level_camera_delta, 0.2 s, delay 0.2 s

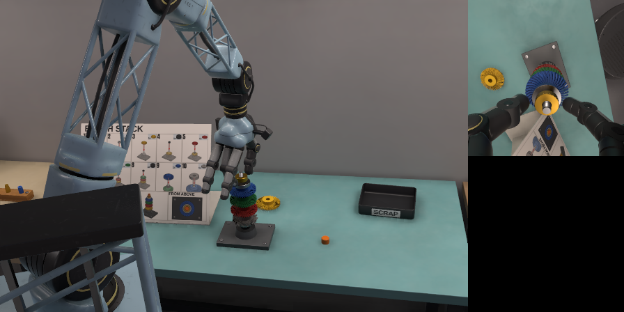R -43 764 1345, 0 100 1, -58 1 -81, 46, tips 0 -35 176, 30 116 164, 0 34 178, -30 116 164. Camera 975, -4 47 88, 100 8 0

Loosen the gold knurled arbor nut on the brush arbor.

R499502499500531500499t500500500i500508493m500499500r500508493
